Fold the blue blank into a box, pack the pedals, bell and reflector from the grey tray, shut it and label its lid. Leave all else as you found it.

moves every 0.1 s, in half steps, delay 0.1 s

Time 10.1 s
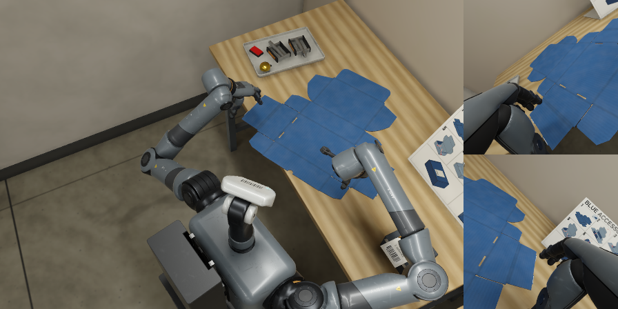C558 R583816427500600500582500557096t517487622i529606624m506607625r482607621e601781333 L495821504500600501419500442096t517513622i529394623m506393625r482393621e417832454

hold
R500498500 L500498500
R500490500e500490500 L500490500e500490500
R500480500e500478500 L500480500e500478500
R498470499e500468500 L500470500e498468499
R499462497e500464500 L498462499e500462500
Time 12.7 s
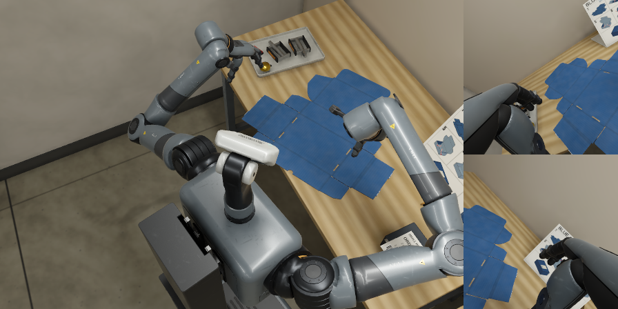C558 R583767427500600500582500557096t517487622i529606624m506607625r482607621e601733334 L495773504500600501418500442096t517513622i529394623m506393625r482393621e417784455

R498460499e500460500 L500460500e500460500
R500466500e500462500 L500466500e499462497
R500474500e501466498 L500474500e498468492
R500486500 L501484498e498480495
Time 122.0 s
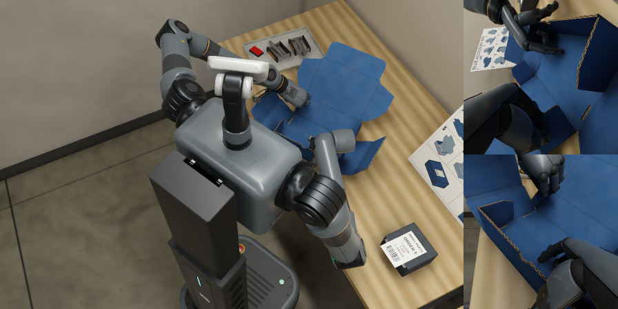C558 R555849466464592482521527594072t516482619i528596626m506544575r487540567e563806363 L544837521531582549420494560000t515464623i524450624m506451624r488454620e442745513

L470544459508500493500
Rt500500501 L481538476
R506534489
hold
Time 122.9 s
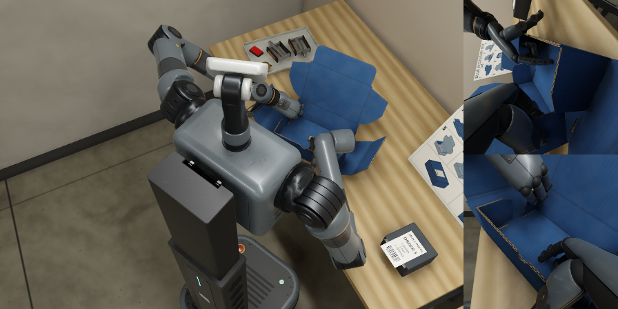C558 R555849465465592481521527594073t517482619i528598625m506544575r487540567e563806363 L539840514536576555420495559000t514464623i524449625m506451624r487453621e436749511

Rt500501500
L499522502496502503500
hold
hold
L501522503495500504500
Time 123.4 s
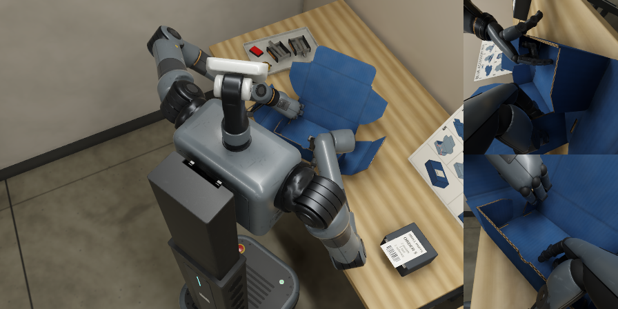C558 R555849465465592481521527594073t516482618i528598625m506544575r487540567e563806363 L539840514536575555420495560000t514464623i524449625m506451624r487453621e435749511

hold
hold
hold
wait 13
L497530496504500497500
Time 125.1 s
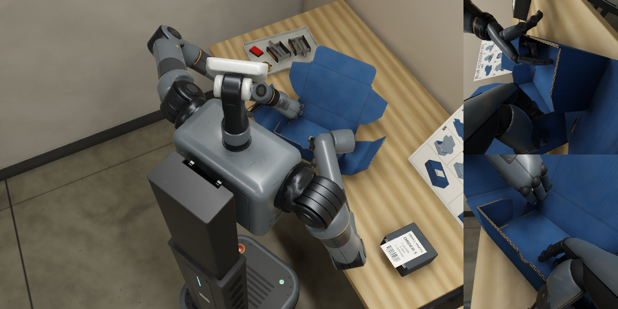C558 R555849465465592481521527594073t516482619i528598625m506544575r487540567e563806363 L539840514536576555420495560000t514464623i524449625m506451624r487453621e436749511

L491538491514500491500
L487542486517500489500
L490542490516500491500
L496534498509500496500
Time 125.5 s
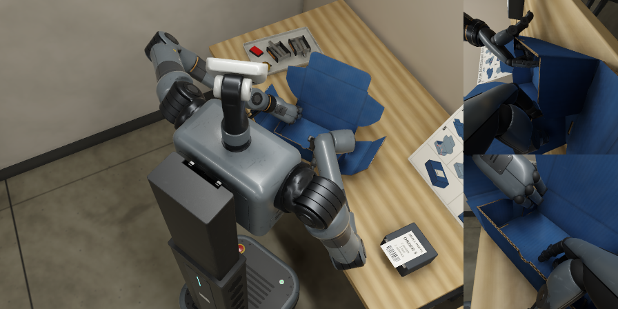C558 R555849465465592481521527594073t516482619i528599625m506544575r487540567e564806363 L538842512541567562420495559000t514464623i524449625m506451624r487453620e432754509

hold
hold
L502520508
hold
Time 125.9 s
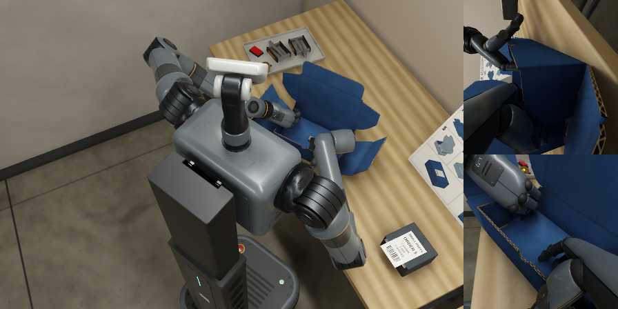C558 R555849465465592481521527594073t516482619i528599625m506544575r487540567e564806363 L537844511543562566419494559000t514464623i524449625m506451624r487454620e431757508

hold
hold
L505520507497500501500
L503520506500500500500
L502520508503500499500
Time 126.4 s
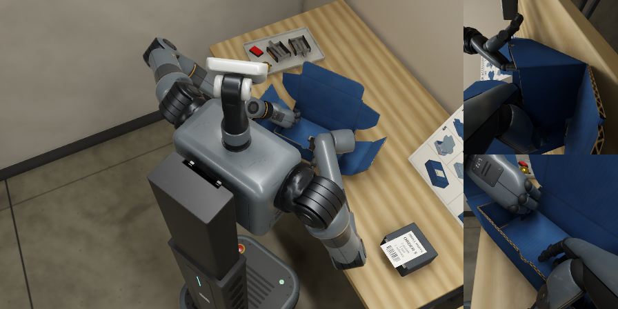C558 R555849465465592481521527594073t516482619i528599625m506544575r487540567e563806363 L537844510544561566419494559000t514464623i524449625m506451624r487453620e431758508

L502520508504500497500
L502520508504500497500
L502520508505500498500
L502520508505500498500
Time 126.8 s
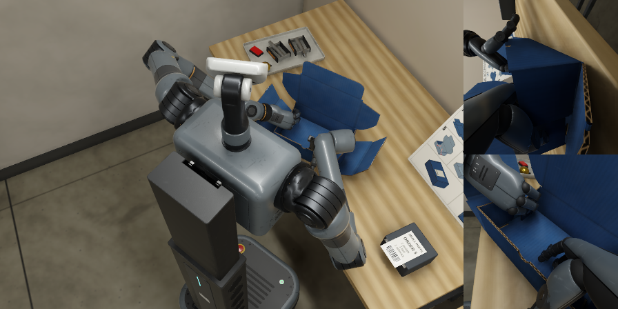C558 R555849465465592481521527594073t516482619i528598625m506544575r487540567e563806363 L537844510546556569419494559000t514464623i524449625m506451624r487453621e430759507

L502520508504500497500
L502520508503500499500
Rt499501500 L502520508505500498500
L502520508505500498500
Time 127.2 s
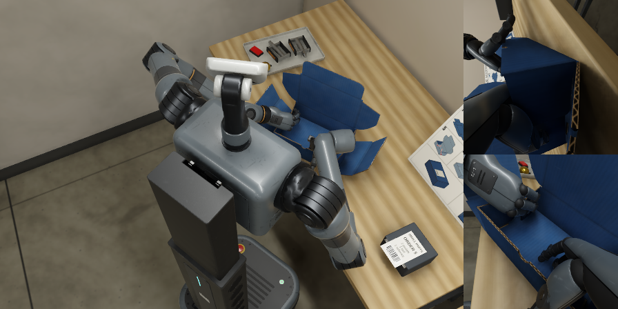C558 R555849465465592481521527594073t516482619i528598625m506544575r487540567e564806363 L537844510548551571419494558000t514464623i524449625m506451624r487453621e430761506

L502520508505500498500
Rt500500501 L502520508505500498500
L502520508505500498500
L502520508504500497500
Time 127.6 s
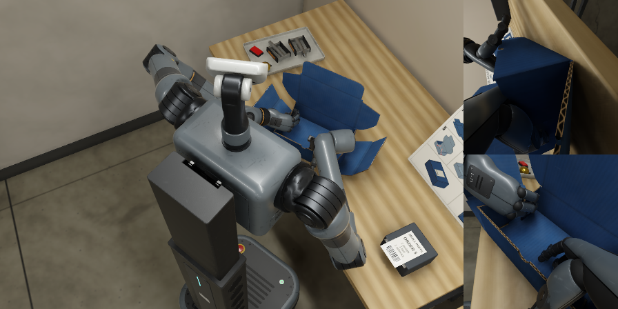C558 R555849465465592481521527594073t516482619i528598625m506544575r487540567e563806363 L537844510549546574419494558000t514464623i524449625m506451624r487453621e430763506

Rt500501500 L502522508506500497500
Rt501504502 L502522508509500496500
L503504506497500501500
Rt501504502
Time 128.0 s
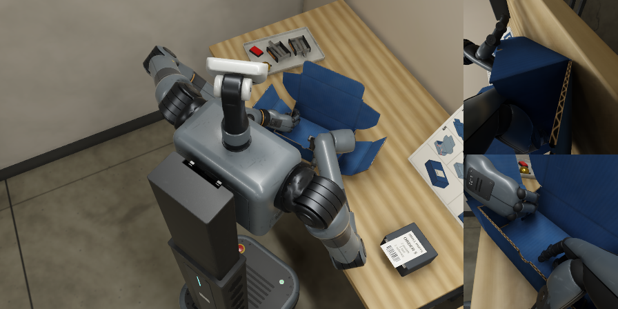C558 R555849465464592481521527594071t516484620i528598625m506544575r487540567e564806363 L537844510550544575419494558000t515464623i524449625m506451624r487453621e430764505

hold
Rt500502501
hold
Rt500502501
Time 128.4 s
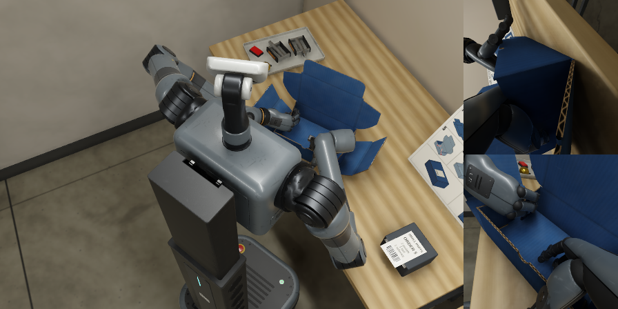C558 R555849466464592481521527594067t517487622i528597625m506544575r487540567e564806363 L537844510550545574419495558000t515464623i524449625m506451624r487452621e429763505

hold
Rt500499500 L503508504502500501500
L504510502505500498500
L504510502507500495500
L502510501
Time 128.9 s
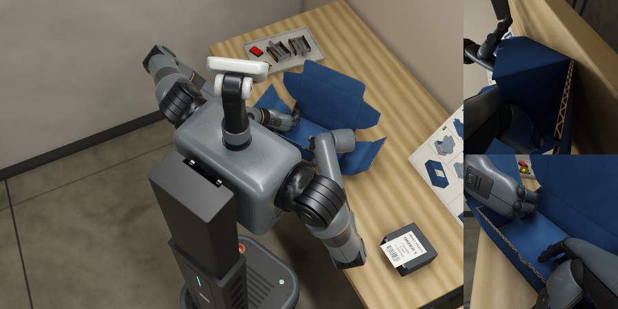C558 R555849466464592481521527594067t517487622i528597626m506544575r487540567e564806363 L537844510550544575419494558000t515464623i524449625m506451624r487452621e429763505

hold
hold
hold
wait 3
R507490492484500500500
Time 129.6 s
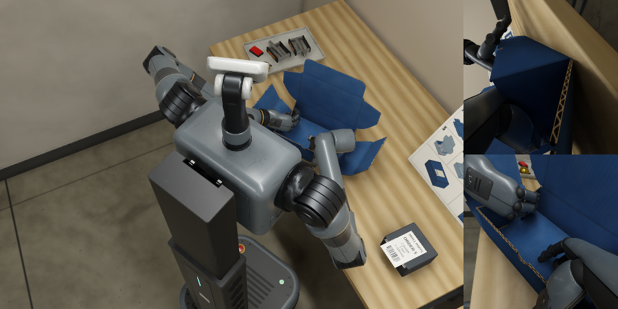C558 R555849466464592481521527594067t517487622i528597626m506544575r487540567e564806363 L537844510550543575418495558000t515464623i524449624m506451624r487452621e429764505

R509446496488498501500
R516416509501492498500i500501500
R527416505507484495500i501512498
R539430503513478493500i501514497
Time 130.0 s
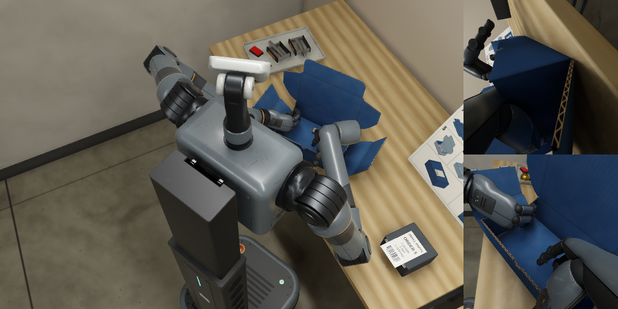C558 R557837465466592479517528595065t517487622i528593626m506544575r487540567e566805364 L537844510550543575418495558000t515464623i524449625m506451624r487452621e429764505

R548444499516472491500
R554452497519470490500
R554454497521472491500
R553452499521472491500i500501500 Lt504474490m500507496r500504498
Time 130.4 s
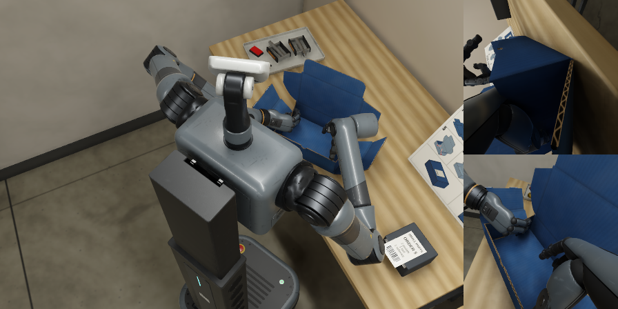C558 R568825465477596486499514599071t517487622i529605624m506544575r487540567e574801363 L537844510550543575418495558000t515464623i524449625m506451624r487452621e429764505

R553452499519472490500
R553454499519472490500
R549458497518472492500
R530474498512482495500
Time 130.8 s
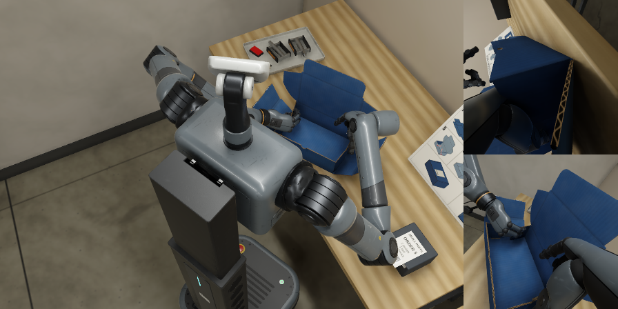C558 R579814465486599496479500598071t517487622i529606624m506544575r487540567e581796361 L537844510550543575418495558000t515464623i524449625m506451625r487452621e429764505

R511492501
hold
R501502503
hold
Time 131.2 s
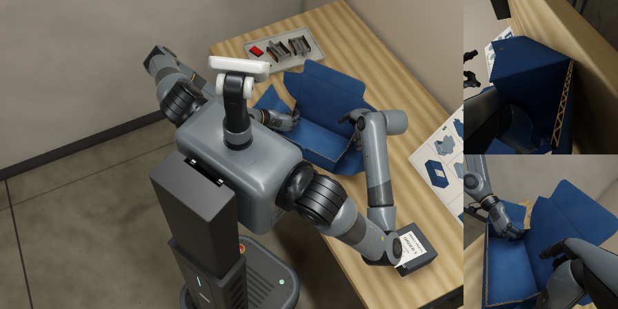C558 R582812465488599499473497596071t517487622i529605624m506544575r487540567e583794360 L537844510550543575418495558000t515464623i524449625m506451625r487453621e429764505

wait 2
R500502500
hold
R502502501
hold
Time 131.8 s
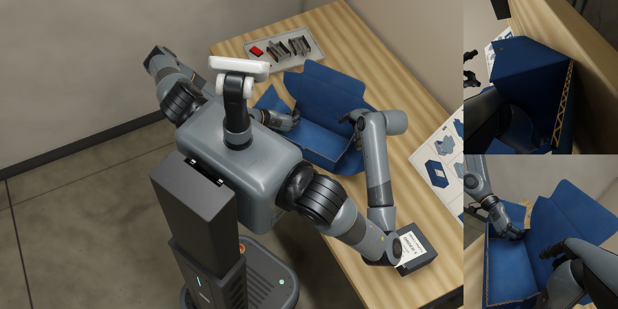C558 R582812464488599499473497596071t517487622i529605624m506544575r487540567e583794360 L537844510550543575418495558000t515464623i524449625m506451625r487453621e429764505

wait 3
Rm500501511r500499505
Rm500510531r500501524
Ri500501500m500538546r499527549
Rm500560538r496555549
Rm500553519r495564529
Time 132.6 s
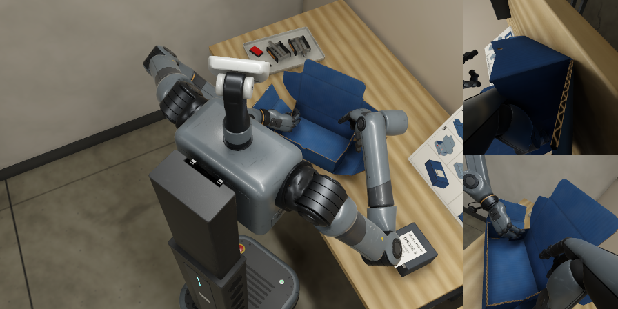C558 R582812464488599499473497596076t517487622i529606624m506553606r487541592e583794360 L537844510550543575418495558000t515464623i524449625m506451625r487453621e429764505

Rm500527503
Rm500511499r498518498
Rr499507499
hold
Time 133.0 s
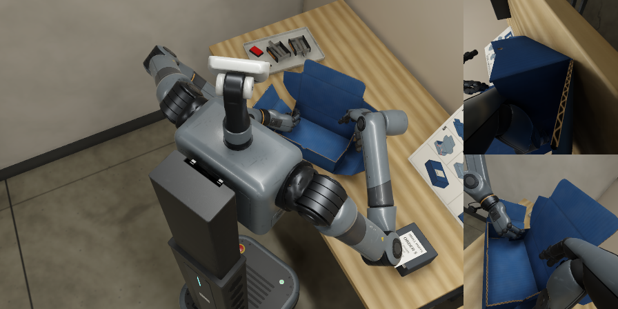C558 R582812464488599499473497596096t517487622i529605624m506604625r482603621e583794360 L537844510550543575418495558000t515464623i524449625m506451625r487453621e429764505

hold
hold
R533498472515496501500t500508502i500498501m500499500r500499500
R565492442529492502500t500514502i499493501m500493500r501493500e477500421
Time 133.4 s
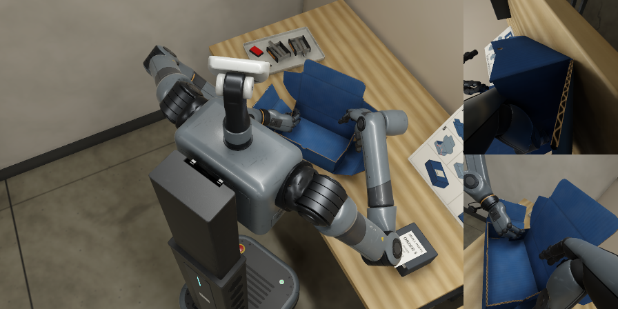C558 R582812464487599500473496596096t517487622i529605624m506607625r482607621e583794360 L537844510550543575418495558000t515464623i524449625m506451625r487453621e429764505

R581492426536490501500t500516502i499488501m500488500r501488500e468500417
R584496429536488501500t500506500i499488500m500488500r501489500e466500432
R582510440529488502500t500504500i500497500m500489500r501490500
R581526451522488501500i500497500m500495500r500496500
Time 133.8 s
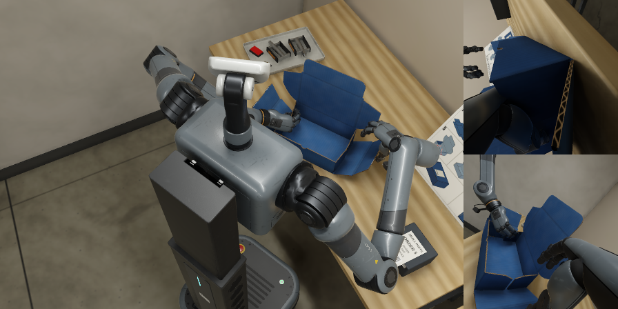C558 R599810449486596525466472590076t517501624i528592625m506595625r483595621e577794344 L537844510550543575418494558000t515464623i524449625m506451625r487453621e429764505

R579550463513488500500t500503500i500499500m500501500r500496500
R576570473505490498500t500512500i499492500m500499500
R572580484499490497500t500501500i500499500
R569586490496488498500t500507500i500497500m500496500
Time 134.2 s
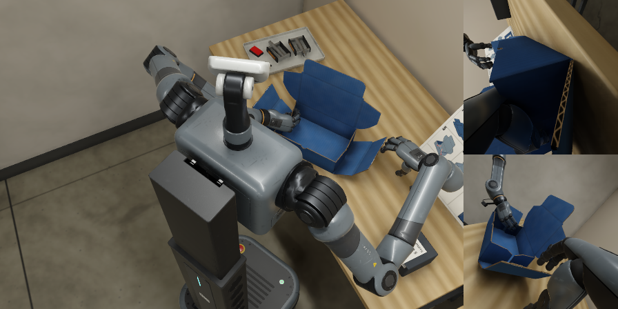C558 R615821442484593532459464584066t517508624i527588625m506592625r484590621e576794342 L537844510550543575418495558000t515464623i524449625m506451625r487453621e429764505

R558584497496490498500t500495500i500502500m500499500
R539578503498492499500
R498560520505492503500
R460538535513494509500 Lt505474489m500508496r500503498
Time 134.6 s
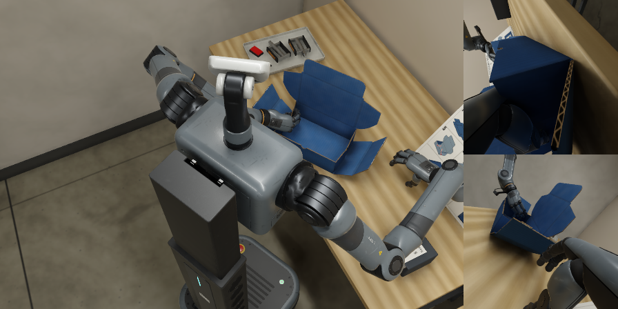C558 R625838441481593531452464580068t517505624i527589625m506590625r484590621e582793352 L537844510550543575418495558000t515464623i524449625m506451625r487453621e429764505

R450512539520494513500
R458494532524494518500
R467484528530494521500
R470484529530492521500
